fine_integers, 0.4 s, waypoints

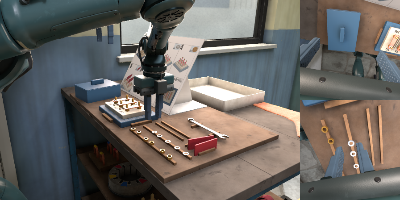R 465 -114 79, 0 2 -100, 100 0 0, 26. L 498 320 266, 0 0 -100, 0 -100 0, 110. Base. Camera 79 -711 355, 50 81 -31, 85 -53 0
46462,-11355,7893,-22087,-22095,-193,2575,49835,32034,26576,31411,10,3,11000,0,0,0

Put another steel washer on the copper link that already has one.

46598,-12114,3302,-22176,-22183,42,2575,49841,32057,26564,31414,8,2,11000,-8,-18,0
